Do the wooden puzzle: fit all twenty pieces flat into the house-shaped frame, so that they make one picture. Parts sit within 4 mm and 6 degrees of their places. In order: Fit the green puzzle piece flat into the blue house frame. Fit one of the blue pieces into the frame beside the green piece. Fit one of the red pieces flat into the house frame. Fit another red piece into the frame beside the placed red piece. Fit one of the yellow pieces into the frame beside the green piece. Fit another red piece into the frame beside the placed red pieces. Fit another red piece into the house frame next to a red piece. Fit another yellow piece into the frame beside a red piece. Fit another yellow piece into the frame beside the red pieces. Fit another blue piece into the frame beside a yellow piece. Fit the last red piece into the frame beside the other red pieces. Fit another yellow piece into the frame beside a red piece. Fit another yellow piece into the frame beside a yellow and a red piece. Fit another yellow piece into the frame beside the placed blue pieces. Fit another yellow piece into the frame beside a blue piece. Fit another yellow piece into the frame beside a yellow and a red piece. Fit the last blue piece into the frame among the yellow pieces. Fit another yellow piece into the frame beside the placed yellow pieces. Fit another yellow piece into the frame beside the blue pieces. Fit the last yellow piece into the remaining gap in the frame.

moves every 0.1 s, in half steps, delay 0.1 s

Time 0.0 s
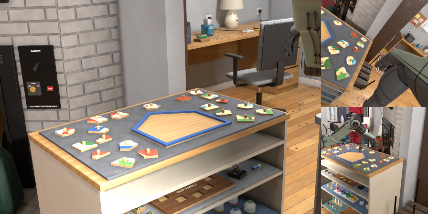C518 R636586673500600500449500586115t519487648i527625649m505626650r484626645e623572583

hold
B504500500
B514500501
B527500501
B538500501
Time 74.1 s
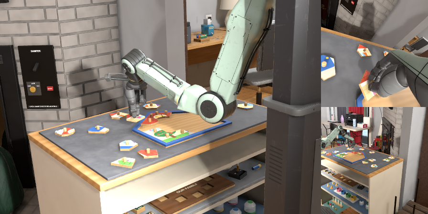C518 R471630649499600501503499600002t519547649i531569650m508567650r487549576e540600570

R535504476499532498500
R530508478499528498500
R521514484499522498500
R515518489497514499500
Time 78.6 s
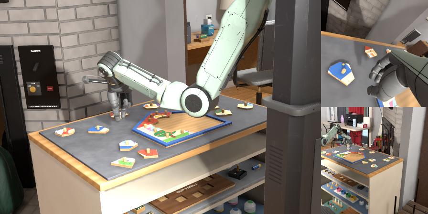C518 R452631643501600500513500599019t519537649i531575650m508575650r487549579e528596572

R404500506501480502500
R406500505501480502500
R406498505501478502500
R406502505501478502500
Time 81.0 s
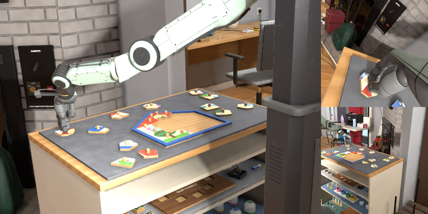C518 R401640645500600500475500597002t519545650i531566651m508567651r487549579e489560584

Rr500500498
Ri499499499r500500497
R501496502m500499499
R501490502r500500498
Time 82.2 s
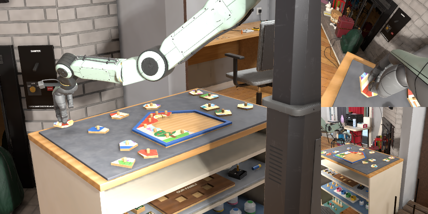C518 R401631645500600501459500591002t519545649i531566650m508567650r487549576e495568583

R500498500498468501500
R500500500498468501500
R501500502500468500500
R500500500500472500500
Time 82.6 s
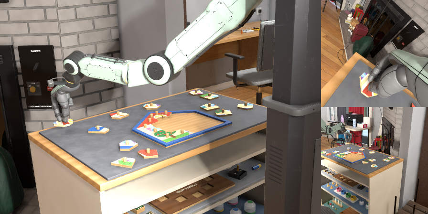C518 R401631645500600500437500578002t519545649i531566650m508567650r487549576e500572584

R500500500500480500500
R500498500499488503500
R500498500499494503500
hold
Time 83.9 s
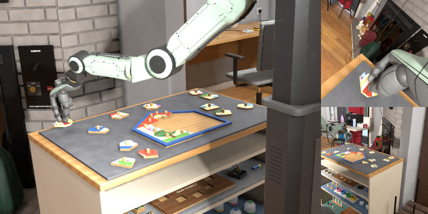C518 R401631645500600500427500568002t519545649i531566650m508567650r487549576e502568586

R500500500500500500500e495456502
Re493454503
Re493452503
R502500499e491452504
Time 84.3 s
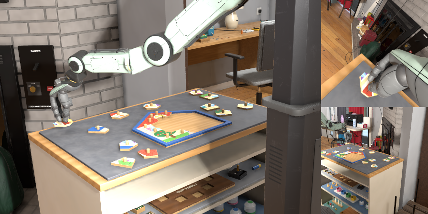C518 R401631645500600500427500568002t519545649i531566650m508567650r487549576e500558587

Re491454504
Re489460505
R500498500e491468504
Re493478503
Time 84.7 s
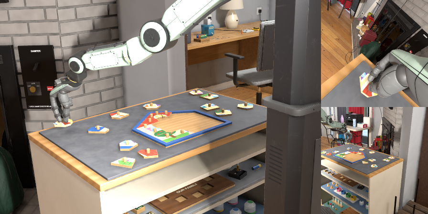C518 R401631645500600500427500568002t519545649i531566650m508567650r487549576e498547588

hold
hold
hold
hold
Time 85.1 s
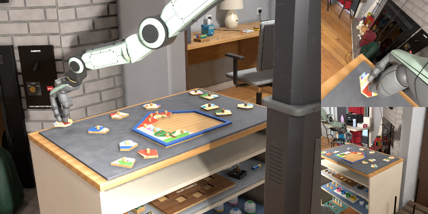C518 R401631645500600500427500568002t519545649i531566650m508567650r487549576e497544589

R512498503500494500500
R528498505499486498500
R545500508499480498500
R556498512500474500500
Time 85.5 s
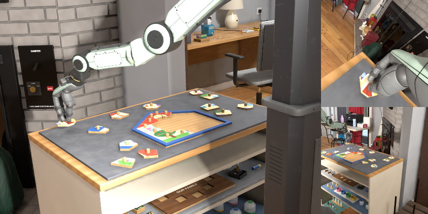C518 R405630646500600500422500563002t519545649i531566650m508567650r487549576e501549588

R566500515500468500500
R569500513500464500500
R572500514498464501500
R575500515498464501500
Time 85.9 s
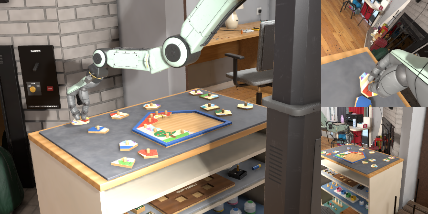C518 R420630648500600501409500542002t519545649i531566650m508567650r487549576e515560588

R575500515500464500500
R574500513499464498500
R572500514497464499500
R573500516497466499500
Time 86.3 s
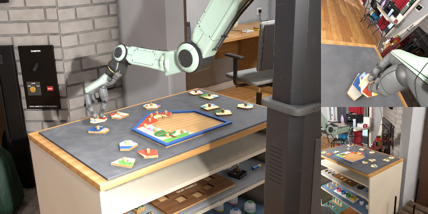C518 R436630652500600501401500515002t519545649i531566650m508567650r487549576e526565590

R575502515499466498500
R573500516499464498500
R573500516497464499500
R573500516497464499500
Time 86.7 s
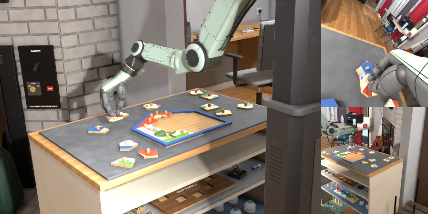C518 R452630655499600501401500488002t519545649i531566650m508567650r487549576e533566594

R573500516498464496500
R573500516498464496500
R574500513499464498500
R575500515499464498500
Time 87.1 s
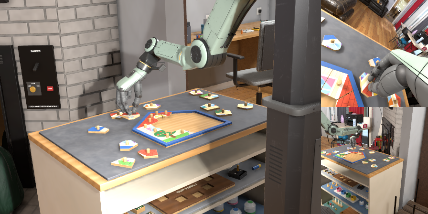C518 R468630658499600501408500461002t519545649i531566650m508567650r487549576e537565600

R575500515498466496500
R575500515498466496500
R573500516499464498500
R573500516499464498500
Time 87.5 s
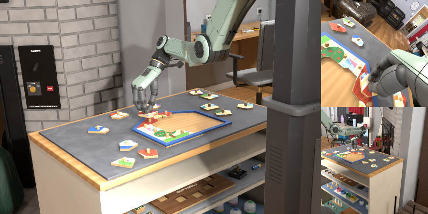C518 R484630661499600501421500438002t519545649i531566650m508567650r487549576e541562606

R567502512498468496500
R555506511498472496500
R541512508498480496500
R529518507498486496500
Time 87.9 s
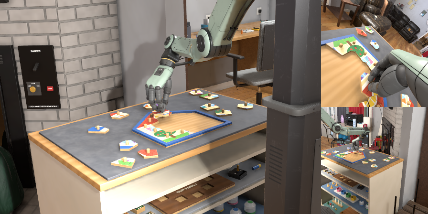C518 R498631664499600501438500422002t519545649i531566650m508567650r487549576e543559612

R517520503499492498500
R509520500
R504512500500498500500
hold
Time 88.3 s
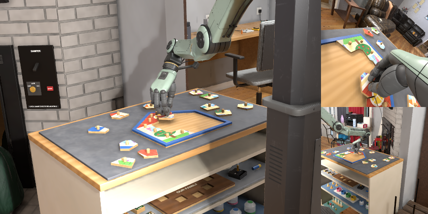C518 R501636664500600500442500419002t519545649i531566650m508567650r487549576e544556615

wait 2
R500502500500502500500
R501506502500504500500
R501508502
R500508500502502499500
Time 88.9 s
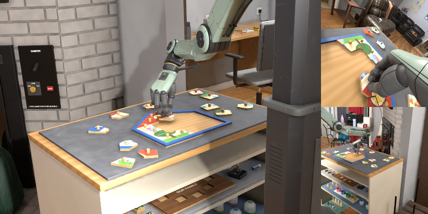C518 R501636665500600500441500419002t519545649i531566650m508567650r487549576e544556615

R498508501
R495508502
hold
R498504501
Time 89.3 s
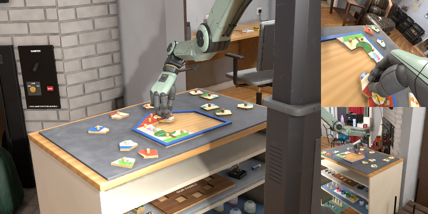C518 R501638665500600501440501420002t519545649i531566650m508568650r487549576e543555616

R500502500500500500500
hold
hold
hold
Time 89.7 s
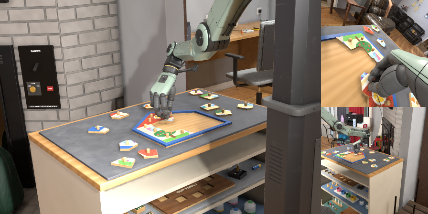C518 R501639665500600500440501420002t519546649i531566650m508568650r487549576e543555616

Rt500501500i500499500m500499500
Rt500501500i500499500m500499500
Rt500499500i500501500m500501500
hold
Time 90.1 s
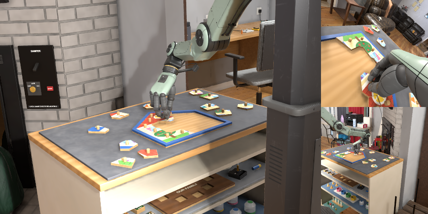C518 R501639665500600500440501420003t519545649i531566651m508568651r487549576e543555616

Rt500498500i500502500m500502500
Ri500502500m500502500
Rt500495500i500506500m500506500
Ri499506499r500500502
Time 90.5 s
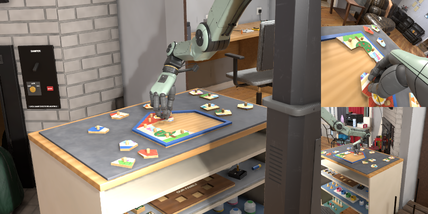C518 R501639665500600500440501420007t519543649i531569650m508570650r487549576e543555616

Ri499504500m500502500r500500503
Ri500501500
Rr500500502
hold
R500496500
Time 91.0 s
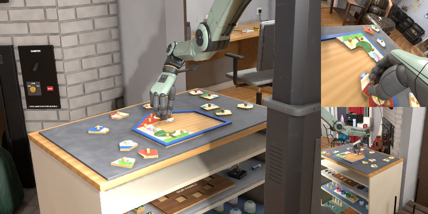C518 R501639665500600500440501420015t519539649i531573650m508573650r487548579e543555616

R500490500
R500482500
R500476500
R492474497500502500500t501498500i500502500m500502500
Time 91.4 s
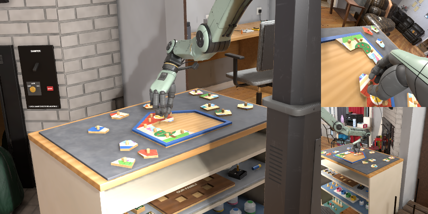C518 R501636665500600501440501420015t519539649i531573650m508573650r487548579e543555615

R477478493498508501500
R456484489498516501500
R436488485500522500500
R420492478500526500500
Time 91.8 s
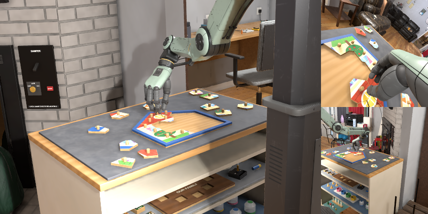C518 R493631664500600500434500425018t520537649i531575650m508575650r487548579e543557613

R412496475500530500500
R408498475500532500500
R405502474501532502500
R404502475501532502500
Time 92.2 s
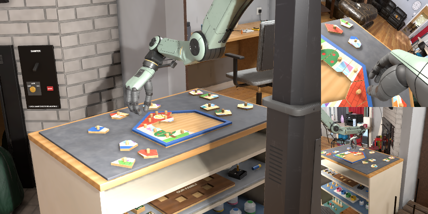C518 R474630658501600500418501442019t520537649i531575650m508575650r487548579e537560607

R404500475501532502500
R405504474501532502500
R406510476501532502500
R409514477501530502500
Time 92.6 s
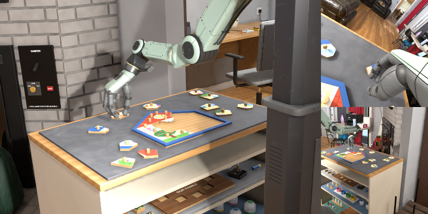C518 R453631652501600499407501464019t520537649i531575650m508575650r487548579e531561601

R416514478503528501500
R433512482503524501500
R453514488502516504500
R473512494502510504500
